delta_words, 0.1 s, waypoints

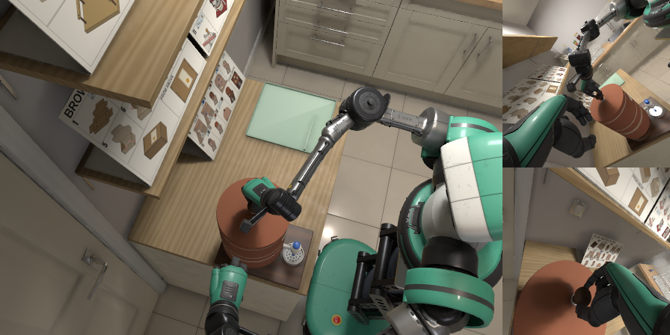R 3 1158 441, 0 100 -1, -58 1 81, 18, tips 15 24 124, 15 69 125, 7 45 63, -10 41 57, -22 42 51. L -45 1037 208, -11 95 29, -24 26 -94, 24, tips 15 -27 124, 23 -67 125, 6 -66 125, -10 -40 66, -22 -40 59. Base. Camera 1556, 0 90 43, 100 0 0

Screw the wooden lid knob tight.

R left 1 tipaway 1 cw 14 close 15t501503500i501496499m500500500r501500501l501499501 L down 1 close 1t500499500i500500500m500500500r500501499l501500499 B500500500
